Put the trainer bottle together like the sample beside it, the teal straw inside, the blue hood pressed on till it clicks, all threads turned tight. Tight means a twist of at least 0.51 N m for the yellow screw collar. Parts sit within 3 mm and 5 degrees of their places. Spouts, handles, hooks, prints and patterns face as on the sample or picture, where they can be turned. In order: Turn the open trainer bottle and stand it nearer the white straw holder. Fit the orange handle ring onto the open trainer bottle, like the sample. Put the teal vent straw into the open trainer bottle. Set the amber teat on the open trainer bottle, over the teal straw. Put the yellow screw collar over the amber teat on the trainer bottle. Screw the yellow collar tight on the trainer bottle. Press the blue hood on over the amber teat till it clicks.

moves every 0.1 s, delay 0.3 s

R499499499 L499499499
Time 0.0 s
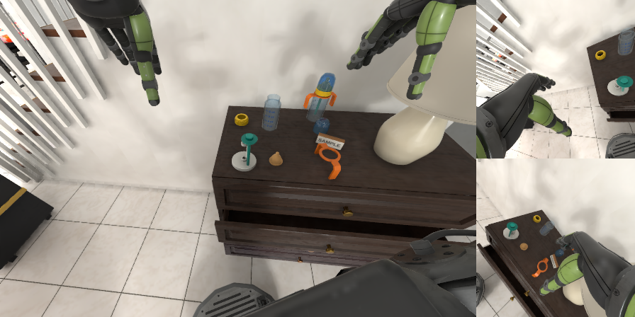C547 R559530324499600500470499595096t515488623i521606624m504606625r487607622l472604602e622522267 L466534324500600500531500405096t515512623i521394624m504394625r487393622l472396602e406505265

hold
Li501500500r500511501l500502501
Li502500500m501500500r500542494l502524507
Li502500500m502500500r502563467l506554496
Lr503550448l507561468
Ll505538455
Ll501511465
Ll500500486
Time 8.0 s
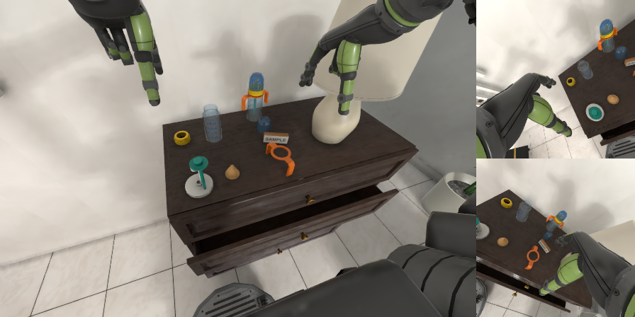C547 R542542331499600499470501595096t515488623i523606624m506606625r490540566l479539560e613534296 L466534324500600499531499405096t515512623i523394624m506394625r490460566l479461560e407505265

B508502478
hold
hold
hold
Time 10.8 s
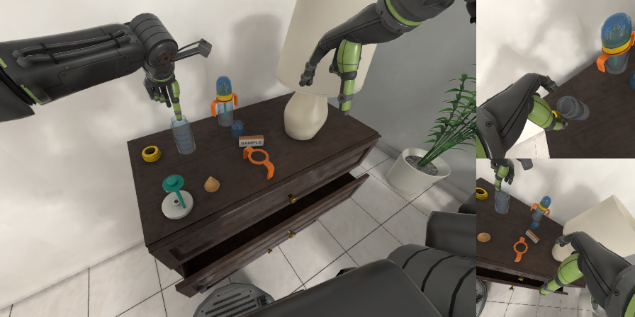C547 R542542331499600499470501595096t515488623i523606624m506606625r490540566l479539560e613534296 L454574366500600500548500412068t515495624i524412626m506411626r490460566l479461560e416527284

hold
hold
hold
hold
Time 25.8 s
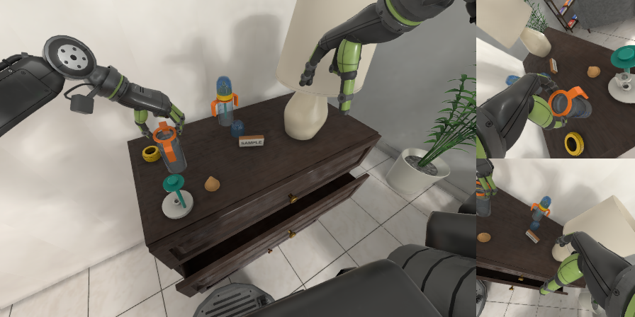C547 R542542331499600499470501595096t515488623i523606624m506606625r490540566l479539560e613534296 L451579345496599511405500469056t515490624i524418625m506419625r490457556l478458551e391548272

L500503500496500499500
hold
hold
hold
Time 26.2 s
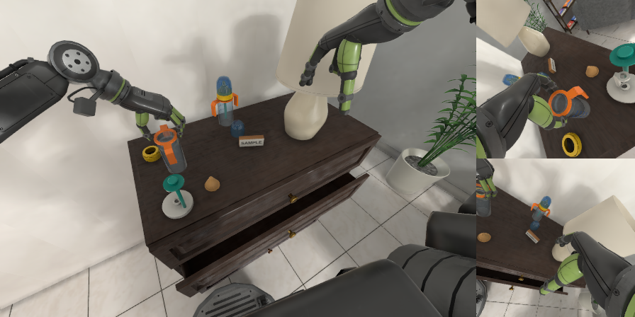C547 R542542331499600499470500595096t515488623i523606624m506606625r490540566l479539560e613534296 L451581345497600508405500469056t515490624i524418625m506419625r490457556l478458551e391549273

L498501499497500499500
L498504499494501498500
L499506500495501498500
L500506500497500499500
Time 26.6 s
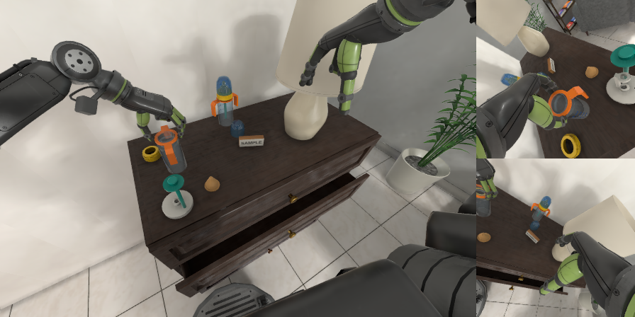C547 R542542331499600499470501595096t515488623i523606624m506606625r490540566l479539560e613534296 L451582345498600506405500469056t515490624i524418625m506419625r490457556l478458551e392549274

L499505499
L499503498
hold
hold
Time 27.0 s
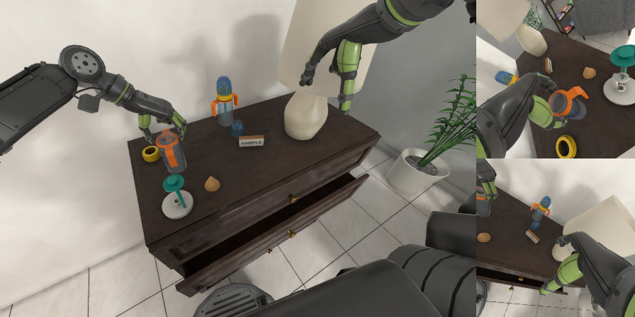C547 R542542331499600499470501595096t515488623i523606624m506606625r490540566l479539560e613534296 L451585345500600499405500470056t515490624i524418625m506419625r490457556l478458551e394551275

hold
Lt500491500i499505500m500504500
Lt501500500i500501500m500501500
Lt500502500i500498500m500498500
Lt500504500i500496500m500496500
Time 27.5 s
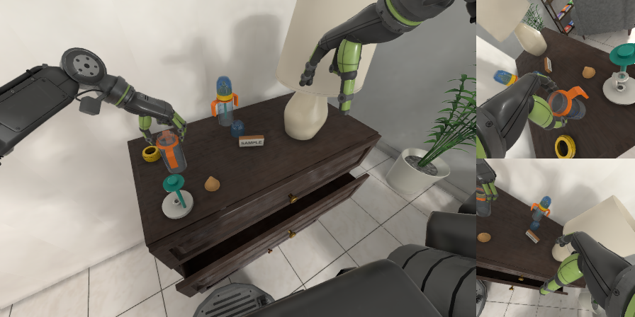C547 R542542331499600499470500595096t515488623i523606624m506606625r490540566l479539560e613534296 L451585345500600499405500470057t515490624i524418625m506419625r490457556l478458551e394551275

L500495498t500507500i500491500m500490500r500501502l500501501
L501490495500502500500t500499500i500499500m500499500r500503510l501503509
L505483483500506500500t500490500i500506500m500506499r500502509l501502508
L510478470500510500500t500495500i500504500m500504500r500501507l501501506e492490491
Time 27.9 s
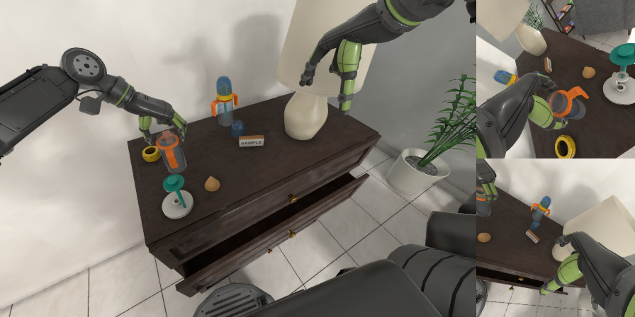C547 R542542331499600499470501595096t515488623i523606624m506606625r490540566l479539560e613534296 L451585345500600499405500470064t515494624i524415625m506416626r490457556l478458551e394551275

L514478458501510500500t500498500m500501500l500500502e489490489
L516481451500509500500t500492500i500504500m500504500r500500499l500500499e486493485
L517484449500509500500t500501500i500501500m500501500r500500501l500500501e486495484
L517487450500509500500t500494500i500504500m500503500r500500499l500500499e489496487
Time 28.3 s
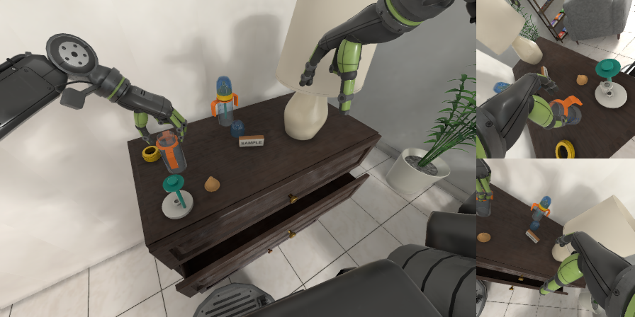C547 R542542331499600499470501595096t515488623i523606624m506606625r490540566l479539560e613534296 L454578336500600500402500480058t515490624i524416625m506417625r490460566l479461559e392548273

L515494455500510500500t500503500i500499500m500498500r500500501l500500501e492501491
L512500464500510499500e495502494
L507505479499507499500
L502506492
